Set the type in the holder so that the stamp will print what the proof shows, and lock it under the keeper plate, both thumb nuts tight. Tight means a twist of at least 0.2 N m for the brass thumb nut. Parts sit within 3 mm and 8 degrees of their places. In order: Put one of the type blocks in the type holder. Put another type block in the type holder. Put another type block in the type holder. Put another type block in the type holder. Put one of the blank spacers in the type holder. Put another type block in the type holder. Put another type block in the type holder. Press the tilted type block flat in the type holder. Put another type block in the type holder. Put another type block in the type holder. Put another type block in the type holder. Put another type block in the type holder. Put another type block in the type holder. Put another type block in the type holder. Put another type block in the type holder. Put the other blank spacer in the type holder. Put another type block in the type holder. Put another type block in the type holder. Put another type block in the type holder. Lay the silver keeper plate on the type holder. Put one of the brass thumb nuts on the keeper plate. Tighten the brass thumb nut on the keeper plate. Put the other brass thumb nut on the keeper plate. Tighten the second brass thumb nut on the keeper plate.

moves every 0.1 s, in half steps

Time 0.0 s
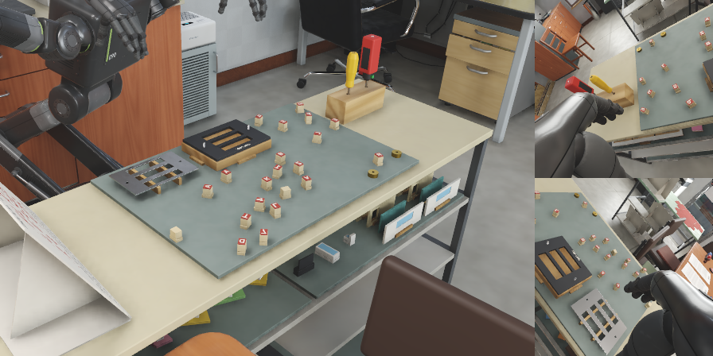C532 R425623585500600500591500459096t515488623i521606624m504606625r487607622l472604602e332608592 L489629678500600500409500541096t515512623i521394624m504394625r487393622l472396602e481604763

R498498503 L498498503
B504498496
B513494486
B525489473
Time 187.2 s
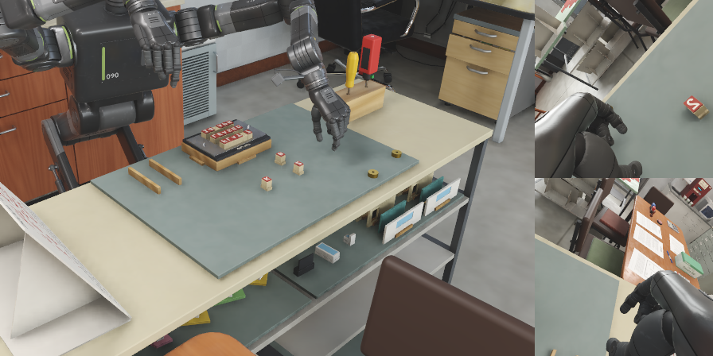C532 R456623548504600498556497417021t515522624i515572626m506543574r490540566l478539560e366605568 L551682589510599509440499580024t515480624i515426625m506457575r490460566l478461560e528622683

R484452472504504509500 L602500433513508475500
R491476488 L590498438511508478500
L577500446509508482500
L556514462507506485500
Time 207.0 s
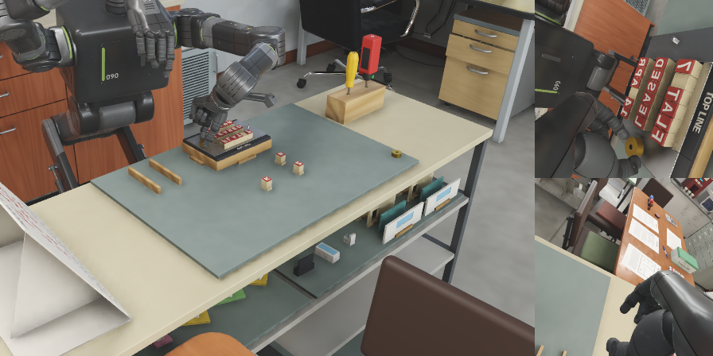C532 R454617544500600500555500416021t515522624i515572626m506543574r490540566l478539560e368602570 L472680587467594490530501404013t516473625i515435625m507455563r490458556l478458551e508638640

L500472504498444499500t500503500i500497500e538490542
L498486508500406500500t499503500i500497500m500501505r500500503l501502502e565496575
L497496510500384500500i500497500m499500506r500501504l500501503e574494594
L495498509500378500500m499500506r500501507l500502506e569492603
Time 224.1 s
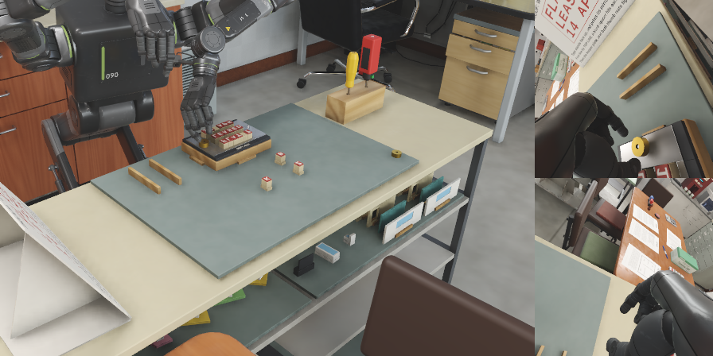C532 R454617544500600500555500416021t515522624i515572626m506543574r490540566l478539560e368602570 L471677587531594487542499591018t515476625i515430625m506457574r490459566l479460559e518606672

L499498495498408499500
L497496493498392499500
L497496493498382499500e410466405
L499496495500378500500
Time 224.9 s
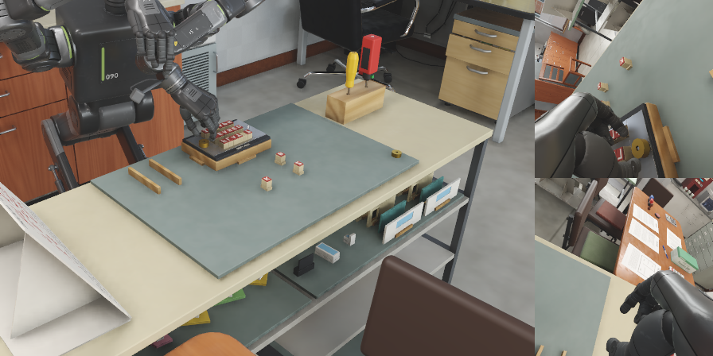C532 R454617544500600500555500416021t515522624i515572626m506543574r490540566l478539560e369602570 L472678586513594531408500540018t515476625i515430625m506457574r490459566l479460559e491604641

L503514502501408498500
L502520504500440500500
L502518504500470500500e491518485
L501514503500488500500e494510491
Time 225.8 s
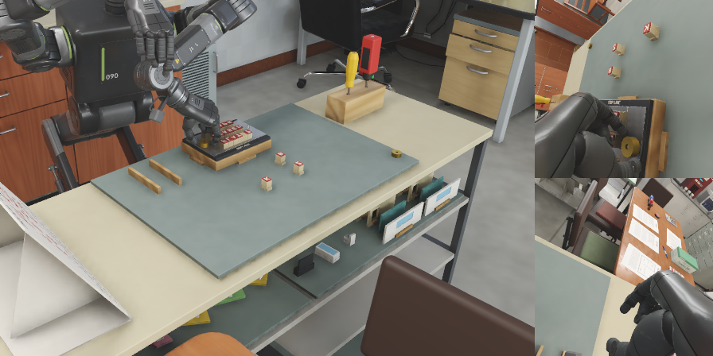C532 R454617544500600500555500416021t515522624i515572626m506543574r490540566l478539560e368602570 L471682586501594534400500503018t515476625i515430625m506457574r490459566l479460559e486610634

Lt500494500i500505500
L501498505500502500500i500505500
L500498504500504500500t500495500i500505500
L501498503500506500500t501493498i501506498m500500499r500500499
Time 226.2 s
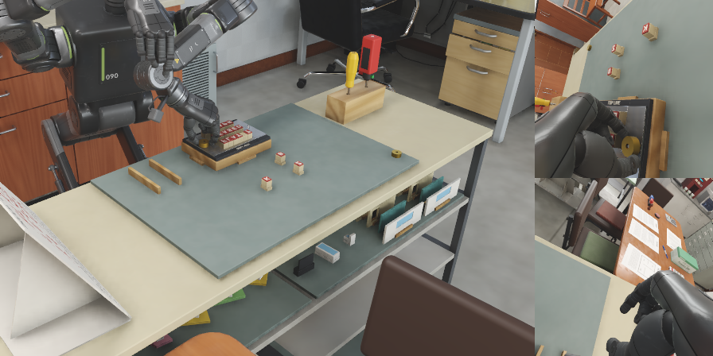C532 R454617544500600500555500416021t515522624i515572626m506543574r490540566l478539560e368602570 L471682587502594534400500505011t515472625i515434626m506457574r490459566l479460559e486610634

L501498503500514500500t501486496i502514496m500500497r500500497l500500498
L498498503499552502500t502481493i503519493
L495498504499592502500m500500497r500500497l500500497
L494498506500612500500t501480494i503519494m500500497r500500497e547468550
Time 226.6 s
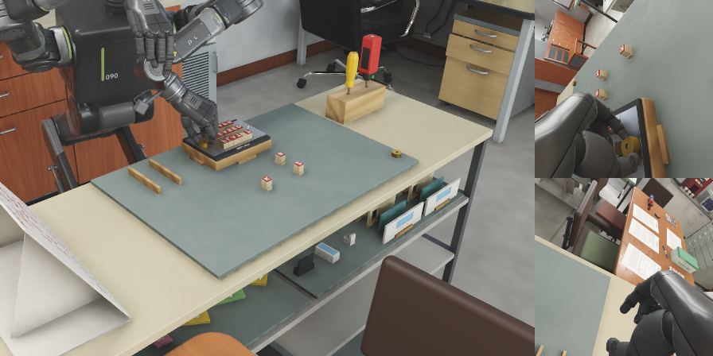C532 R454617544500600500555500416021t515522624i515572626m506543574r490540566l478539560e368602570 L471682587516594530412500547008t517470624i515436625m507457571r490460563l479460557e490607638

L494498506498616499500t500481494m500500497r500500497l501499498
L496498507498618499500m500500497r500500497l501499498
L498498508499618502500m500500497r500500497l500499498e588504579
L498498508499620502500e591516588
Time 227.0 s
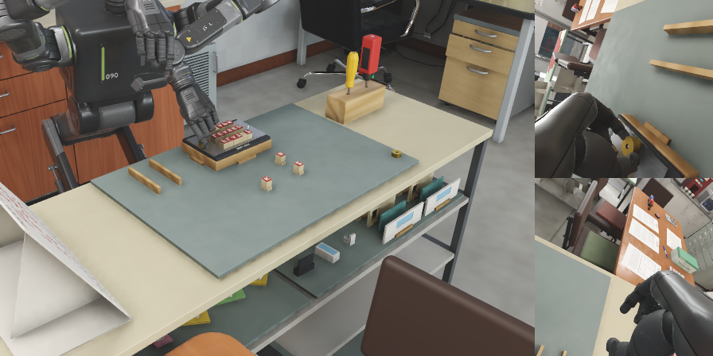C532 R454618544500600500555500416021t515522624i515572626m506543574r490540566l478539560e368602570 L471682587533594509474500597009t517470624i515436625m507456567r490460559l479459554e503604651

L499498509500616500500m500500497r500499497l500500498e589526592
L499498509500608500500e578532587
L501498510499596502500t499483495i503517494m500500497l500499498e556524577
L502498508501586503500m500499498r499499499e537512562
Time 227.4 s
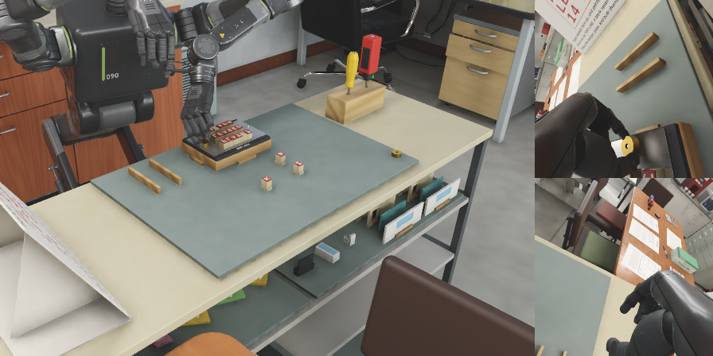C532 R454617544500600500555500416021t515522624i515572626m506543574r490540566l478539560e368602570 L471682587531594485545500589008t516469624i515435625m507456564r490459557l479459552e517609668

L501498505501576503500
L501498503499566502500i503519493r499499499
L501498503500562500500e538564518
L502498504500564500500t499486496i503516495r500499499e542602507
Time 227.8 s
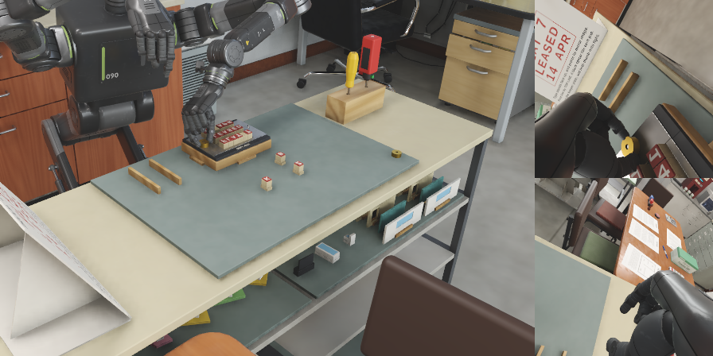C532 R454617544500600500555500416021t515522624i515572626m506543574r490540566l478539560e368602570 L471682587521594473581500559009t516470624i515436625m507455563r490458556l478458551e523615675

L502498504500570500500t499490497i502510497m500499499l500500499e539618498
L504498505500574500500t499488496i502512496
L505498503500580500500t499485495i502516495
L503498502500592500500t500484495i503518494
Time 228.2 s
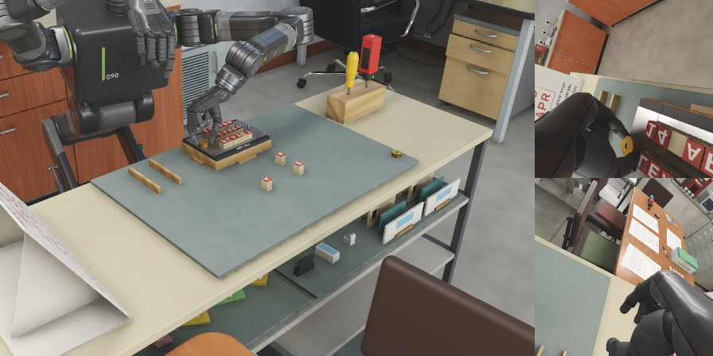C532 R454617544500600500555500416021t515522624i515572626m506543574r490540566l478539560e368602570 L472682588504594467599500511009t515469624i515435625m507454562r490457556l478458551e528634673

L504498500500604500500t500482495i504521493e477542430
L504498500500614500500
L504498500500618500500t500482494i503520493e447516399
L504498498500620500500
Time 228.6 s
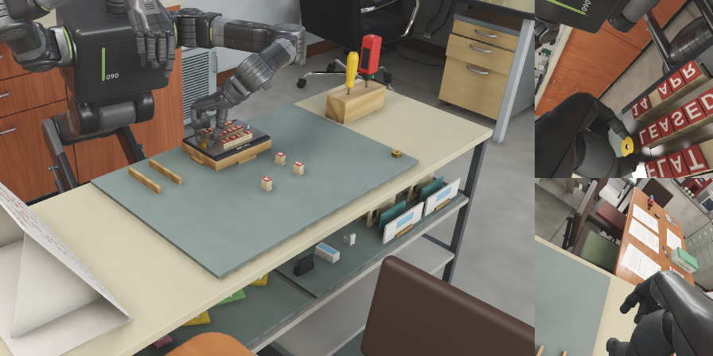C532 R454617544500600500555500416021t515522624i515572626m506543574r490540566l478539560e368602570 L472682587478594473578501438009t515470624i515436625m507454562r490457556l478458550e522641658

L504498498499618497500t500482494i502518494e421496396
L501498498499600497500t500486495i503515495
L498498499499586497500t500485495i503516495e433470433
L498498499499574497500t500484495e433436448
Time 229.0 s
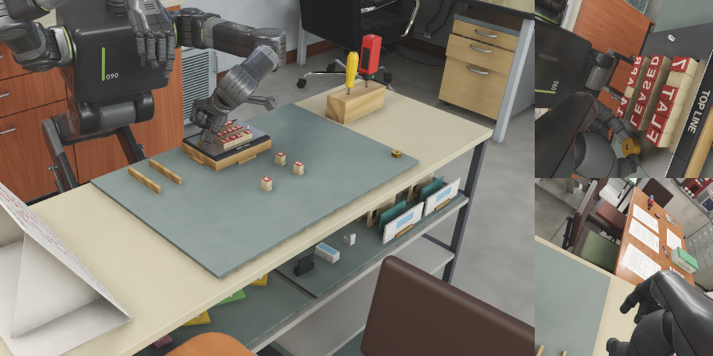C532 R454618544500600500555500416021t515522624i515572626m506543574r490540566l478539560e368602570 L472682587465593493521500402010t516471624i516437625m507454562r490457556l478458550e509639641

L500496500500548496500t500480494i502518494e450438467
L501496503500520496500
L501498503
Lt499481494i503517494
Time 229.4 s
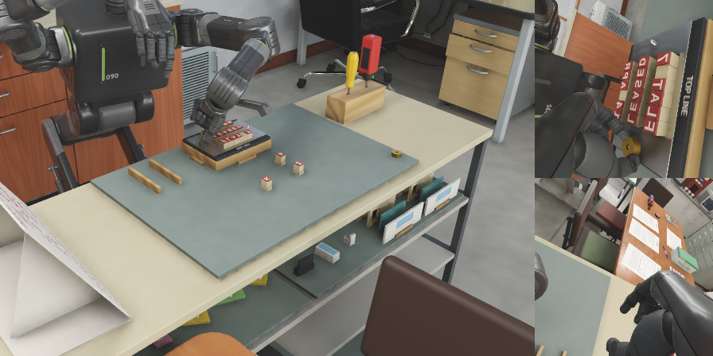C532 R454618544500600500555500416021t515522624i515572626m506543574r490540566l478539560e368602570 L472682587465594498507501400010t516471624i515437625m507455562r490457556l478458550e503632637

hold
Lt499490497i501510497
Lt500499500i500501500
L501496503499498497500t500501500i500499500
Lt500501500i500498500
L501488503498494499500t500501500i500498500
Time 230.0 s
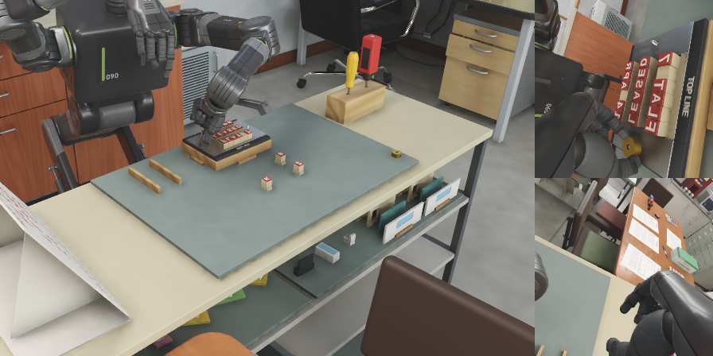C532 R454617544500600500555500416021t515522624i515572626m506543574r490540566l478539560e368602570 L472682587466594498507500400013t516473625i515435626m507455562r490457556l478458550e503631637

L501474503498490499500t500502500i500498500
L500470504500468500500t500504500i500497500e516484519
L499478506500430500500t499503500i500497500m500501505r500501502l500501501e545486546
L498490508500398500500i500497500m500502507r500502506l501502505e568488572
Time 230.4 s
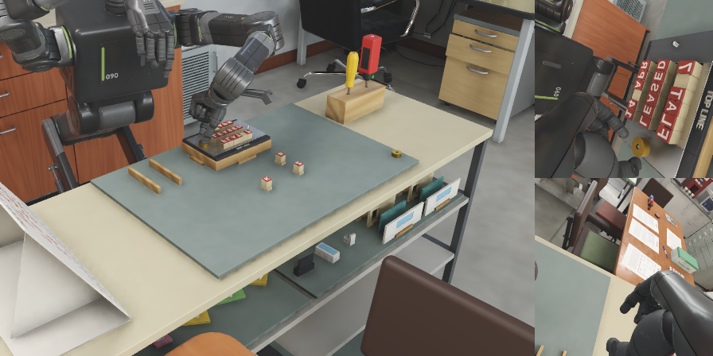C532 R454617544500600500555500416021t515522624i515572626m506543574r490540566l478539560e368602570 L471678587468594489531500405018t516476625i515432626m507455563r490457556l478458551e507628641

L498496508500384500500m499501508r500501504l501502504e581508589
L498498508500382500500m499501507r500501507l501501506e577506601
L496498507499382502500m500500502e566498603
L492496505499382502500m500500502r500501505l500500504e546472598
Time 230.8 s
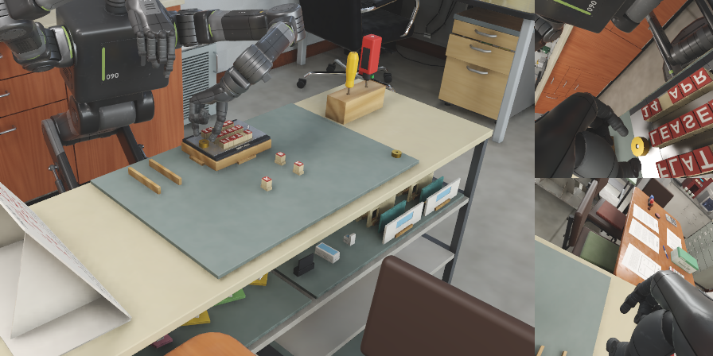C532 R454617544500600500555500416021t515522624i515572626m506543574r490540566l478539560e368602570 L472678587486594470590499456018t515476624i515430626m506457572r490459564l479461557e522628661

L491496504499382502500m500500502r500500502e527452587
L490496501497388501500r500500501e507434572
L492496502497404501500e487422548
L491496499497414501500
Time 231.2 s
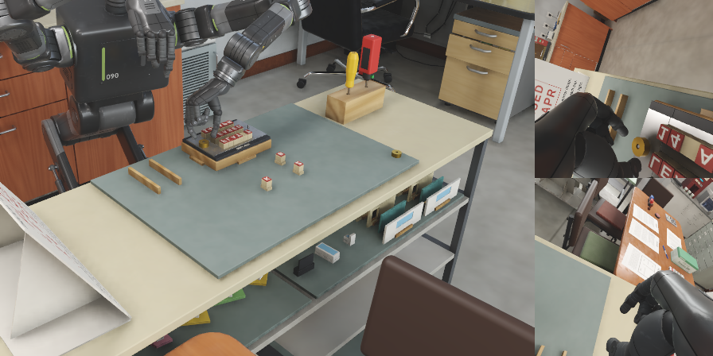C532 R454617544500600500555500416021t515522624i515572626m506543574r490540566l478539560e368602570 L471677587511594468595499530018t515476625i515430626m506457574r490460566l478460559e523615675

L494498499497428501500e438386506
L494498499497450501500
L497498501500466500500
L497498501500472500500
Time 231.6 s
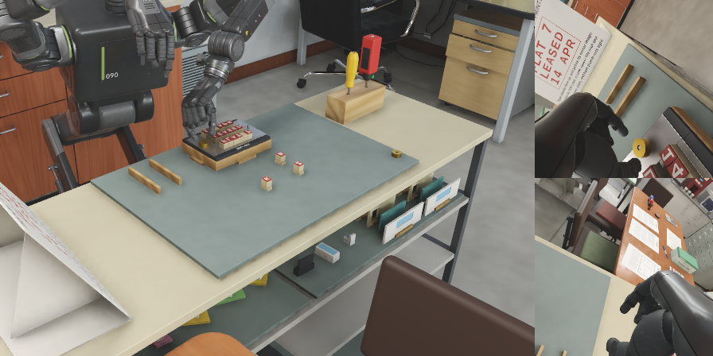C532 R454617544500600500555500416021t515522624i515572626m506543574r490540566l478539560e368602570 L471677587522594474577500564018t515476625i515430626m506457574r490460566l478460559e512596675

L499498502500472500500
L497496501498472499500
L497498501501472498500e426450483
L497498501501472498500e456474487
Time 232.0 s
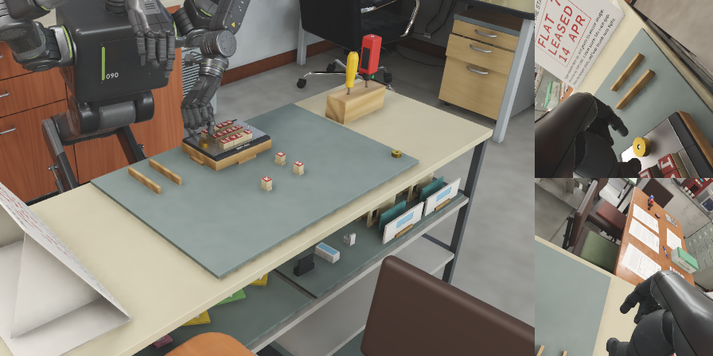C532 R454617544500600500555500416021t515522624i515572626m506543574r490540566l478539560e369602570 L471677587527594479563500578018t515476625i515430626m506457574r490460566l478460559e495582672

L499500502500468500500e483494490
L500498500500454500500e504508486
L498496496497438501500
L498496496497426501500e505520465
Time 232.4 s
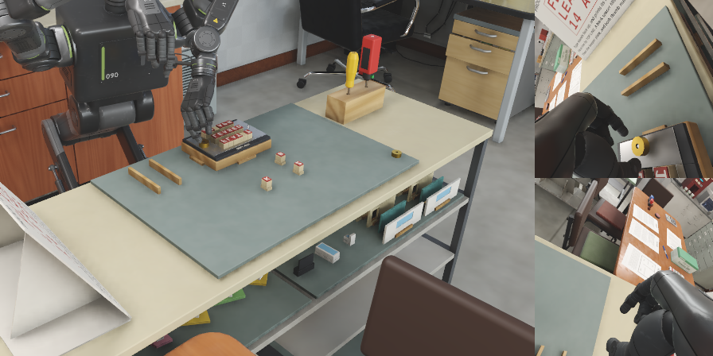C532 R454617544500600500555500416021t515522624i515572626m506543574r490540566l478539560e368602570 L471678587531594487542499591018t515476625i515430626m506457574r490460566l478460559e494583670

L497496493498410499500e501530444
L499498495500396500500e500550420
L501498494500386500500e497566405
L502500497500382500500e493578400
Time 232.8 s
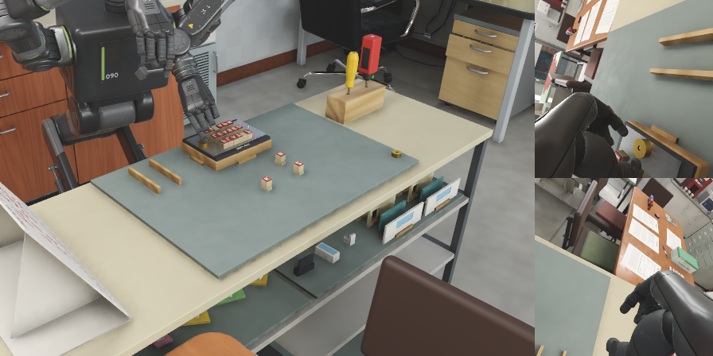C532 R454617544500600500555500416021t515522624i515572626m506543574r490540566l478539560e368602570 L471677586532594510469501595018t515476625i515430626m506457574r490460566l478460559e495591656

L503502499503382499500
L503506499503384499500
L502512501501408498500
L501522503501436498500
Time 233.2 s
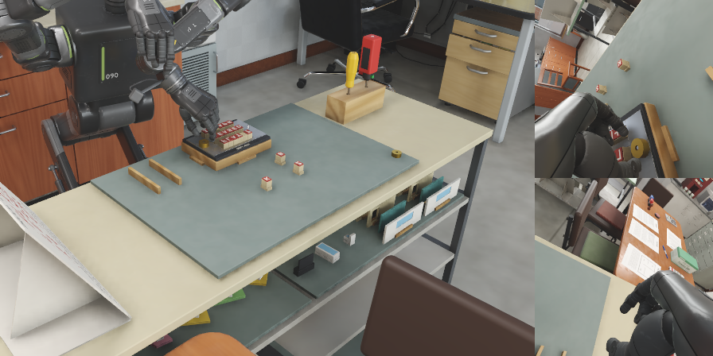C532 R454617544500600500555500416021t515522624i515572626m506543574r490540566l478539560e368602570 L471679586516594530412500547018t515476625i515430626m506457574r490460566l478460559e487601641

L503520502500466500500
L502514501
L501506503
hold
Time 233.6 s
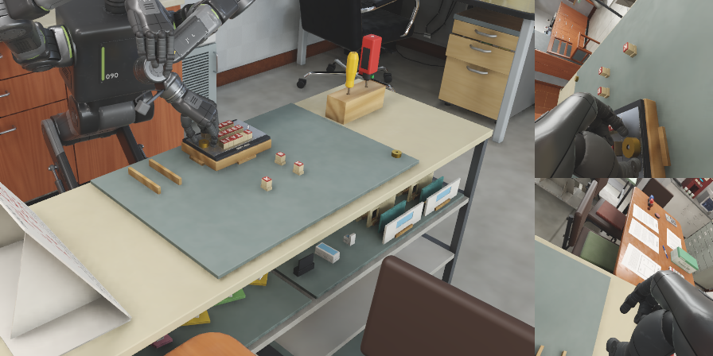C532 R454617544500600500555500416021t515522624i515572626m506543574r490540566l478539560e368602570 L471682586511594532406500533018t515476625i515430626m506457574r490460566l478460559e486604638

hold
hold
L502498501t500497500i500503500
L502498501500502500500t500495500i500506500
Lt500495500
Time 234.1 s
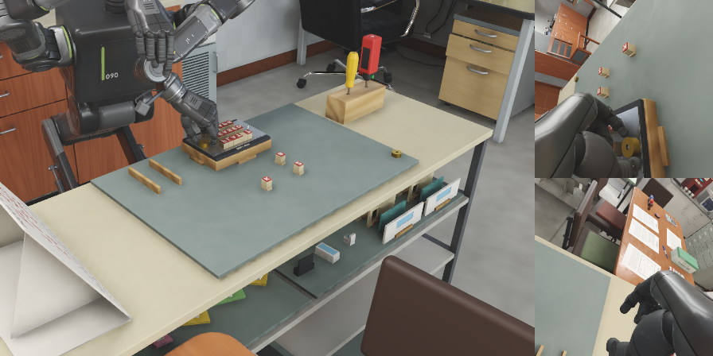C532 R454617544500600500555500416021t515522624i515572626m506543574r490540566l478539560e368602570 L471682586512594532406500534014t515474625i515432626m506457574r490460566l478460559e486604638

L501498503500504500500t500495500i500506500
L501498503500506500500t500496499i500504499
L501498503500516500500t501489497i502511497m500500498r500500498l501500498
L498498503500550500500t501481494i503518493m500500497r500500497
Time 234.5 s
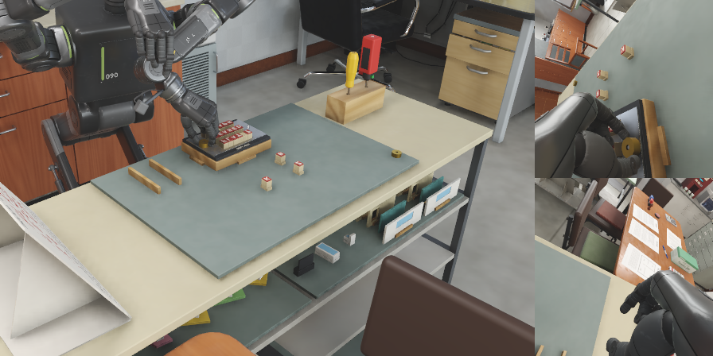C532 R454617544500600500555500416021t515522624i515572626m506543574r490540566l478539560e368602570 L471682586513594532408500539011t516472625i515436626m506457573r490460565l478460559e487604638

L496498507500588500500t501480493i503518493m500500497l501500497e560500539
L495498509500610500500t501482495i502516495m500500497r500500497
L497498510499618502500t501480494i503518494m500500497r500500497l500500498
L498498508499616502500i503519494m500500497l500500498e591510581
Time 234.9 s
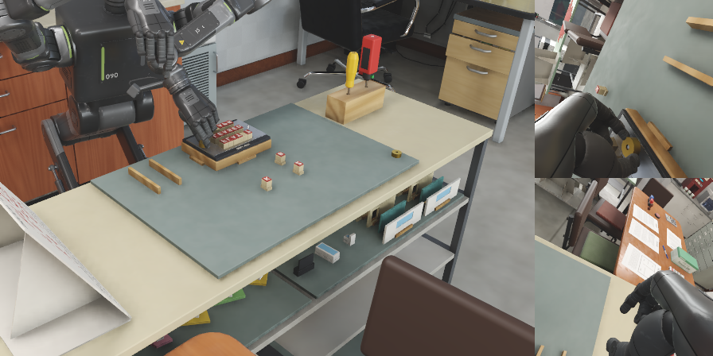C532 R454617544500600500555500416021t515522624i515572626m506543574r490540566l478539560e368602570 L471682587530594516454499589010t516471624i516436625m506457569r490460562l479460556e500604649

L499498509499616502500m500500497r500500497l500499498e591522588
L499498509500612500500i502519493m500500497l500499498e586530590
L501498510500608500500e573532587
L502498508499594502500m500500497r500499498l500499498e553530570
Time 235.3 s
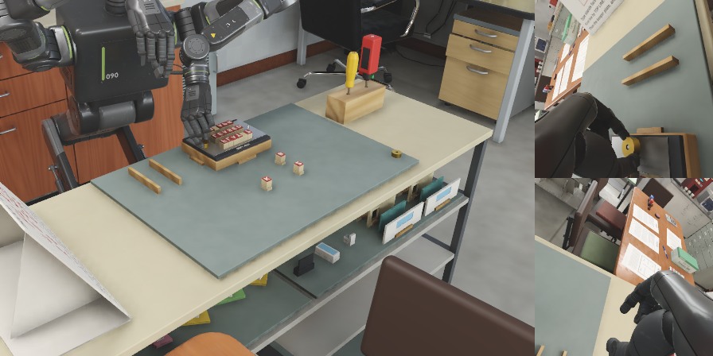C532 R454618544500600500555500416021t515522624i515572626m506543574r490540566l478539560e368602570 L471682587533594491530499595009t516471624i515437625m506457566r490460559l479459553e516608666

L503498507499578502500
L503498507499566502500
L502498504499564502500m500499499r500499498l500499499
L503498502501562503500e534568514
